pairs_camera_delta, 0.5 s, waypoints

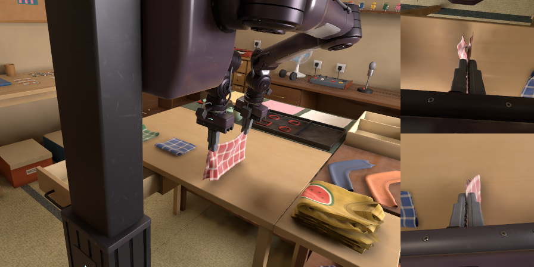R 171 -12 1106, -13 81 58, 77 45 -46, 3. L 41 44 945, -6 90 43, -79 -30 53, 3. Base. Camera 1332, 6 -92 -39

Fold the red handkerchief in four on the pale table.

R: position x=-33 y=-16 z=+19 rotation rx=+3.9 ry=-1.8 rz=+4.7 grip=-3 | L: position x=-34 y=-18 z=+18 rotation rx=+0.1 ry=-0.5 rz=+1.2 grip=-3 | base forward=+0 left=+0 turn_left=+0.0
